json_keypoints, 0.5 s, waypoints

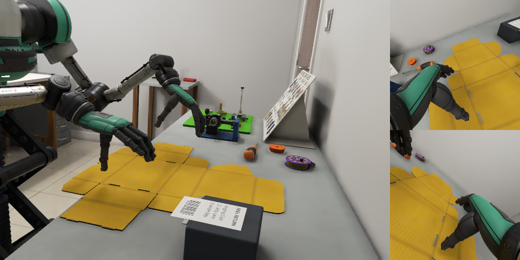R 516 -103 71, 38 0 -93, 93 6 37, 96, tips 15 -16 122, 21 107 124, 4 109 124, -12 108 121, -28 105 102. L 564 140 98, -6 -38 -92, -100 -2 8, 96, tips 15 17 121, 21 -109 122, 4 -110 124, -12 -108 121, -28 -105 101. Base. Camera 818 -753 344, -21 94 -26, 97 24 8
{"right": {"points": [471.3, -102.6, 182.7, 462.6, -105.9, 49.8, 570.0, -99.4, 93.2], "thumb": [15.0, -15.7, 121.6], "index": [20.8, 107.1, 123.6], "middle": [4.2, 109.3, 123.6], "ring": [-12.3, 108.1, 120.6], "little": [-28.1, 105.2, 101.6]}, "left": {"points": [571.7, 185.6, 208.6, 506.4, 138.9, 102.3, 622.0, 141.6, 93.3], "thumb": [15.0, 17.0, 120.9], "index": [21.0, -109.0, 122.5], "middle": [4.0, -109.8, 123.5], "ring": [-12.3, -108.5, 120.9], "little": [-28.0, -105.0, 101.4]}, "base": [0.0, 0.0, 0.000]}

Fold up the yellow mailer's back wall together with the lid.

{"right": {"points": [432.1, -94.7, 177.6, 456.9, -96.2, 47.9, 546.4, -101.3, 111.9], "thumb": [15.2, -2.3, 125.6], "index": [20.7, 97.5, 126.0], "middle": [4.3, 99.8, 125.5], "ring": [-12.3, 99.2, 121.6], "little": [-28.0, 99.1, 104.8]}, "left": {"points": [596.6, 236.6, 220.3, 532.0, 153.3, 139.4, 640.5, 174.4, 111.4], "thumb": [15.2, 8.1, 123.8], "index": [20.9, -101.0, 125.3], "middle": [4.0, -100.2, 125.0], "ring": [-12.2, -99.2, 121.5], "little": [-28.0, -102.5, 103.3]}, "base": [0.0, 0.1, 0.000]}
